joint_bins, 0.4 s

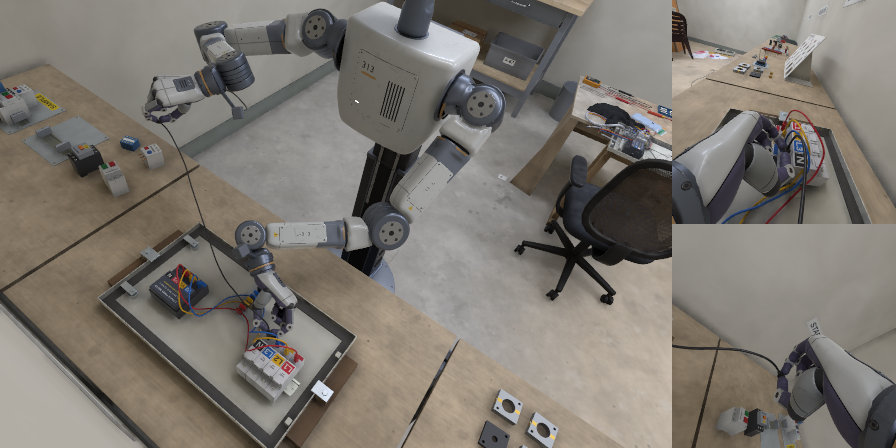R joints 36 66 -35 138 8 -98 53, 503 -376 324, 36 -49 -80, 85 -18 49, 0, tips 18 36 107, 19 55 109, 7 45 63, -10 43 56, -22 41 51. L joints 42 -6 -51 58 -32 -108 162, 651 115 95, 72 30 -62, 35 -93 -4, 0, tips 18 -36 107, 19 -56 108, 7 -45 63, -10 -43 56, -22 -42 51. Torso joints 806. Base. Camera 938 361 942, -58 -29 -76, -58 80 14

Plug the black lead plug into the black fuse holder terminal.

128 128 128 128 128 128 128 0 128 128 128 128 128 128 128 128 128 128 128 128 128 128 128 133 131 113 121 145 129 140 1 128 128 128 128 128 128 128 128 128 128 128 128 128 128 128 128 128 128 128
